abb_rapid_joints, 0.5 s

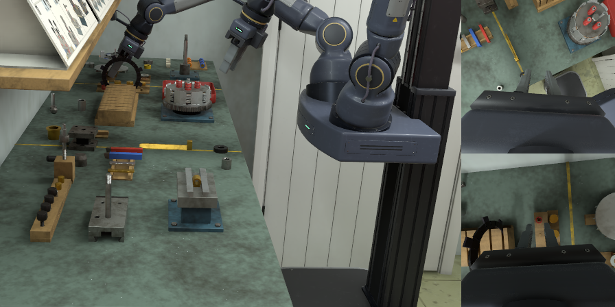R joints 13 56 25 62 -57 43 26, 726 -237 62, 50 -1 -87, -1 -100 0, 24. L joints -27 0 -29 114 -7 45 -33, 429 237 194, 36 -22 -91, -51 -86 1, 30. Torso joints 503. Base. Camera 606 1759 507, -12 -94 -33, -99 11 7
T_ROB_R: MoveAbsJ [13.5,56.0,24.7,62.4,-57.1,43.2,26.5], vmax, fine, tool0;
T_ROB_R: g_MoveTo 24.0;
T_ROB_L: MoveAbsJ [-26.6,0.2,-29.3,114.0,-7.1,44.5,-32.9], vmax, fine, tool0;
T_ROB_L: g_MoveTo 30.0;
Set_torso [503.4];
Set_base [0.0,0.0,0.0];

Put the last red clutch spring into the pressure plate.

T_ROB_R: MoveAbsJ [14.2,58.5,26.1,59.9,-58.6,43.2,26.4], vmax, fine, tool0;
T_ROB_L: MoveAbsJ [-26.6,0.3,-29.3,113.9,-7.0,44.6,-33.0], vmax, fine, tool0;
Set_base [0.0,0.2,0.0];
